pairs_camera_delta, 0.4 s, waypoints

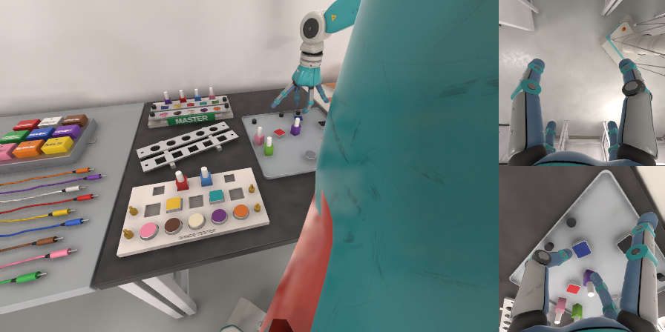R 169 -198 636, -1 71 70, 25 68 -69, 42, tips 0 -28 124, 92 0 112, 0 28 123, -96 0 108. L -458 124 -338, 0 71 71, 50 -61 61, 126, tips 0 73 123, 73 0 123, 0 -73 123, -73 0 123. Base. Head -60 45. Camera 376, 0 -71 -71

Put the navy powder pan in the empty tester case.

R: position x=+3 y=+8 z=+16 rotation rx=+0.5 ry=+0.1 rz=-0.1 grip=+1 thumb thumb_x=+0 thumb_y=+0 thumb_z=+0 index index_x=+3 index_y=+0 index_z=-3 middle middle_x=+0 middle_y=+1 middle_z=+0 ring ring_x=+0 ring_y=+0 ring_z=+0 | L: position x=+0 y=+0 z=+0 rotation rx=-0.1 ry=+0.0 rz=+0.0 | base forward=+0 left=+0 turn_left=+0.0
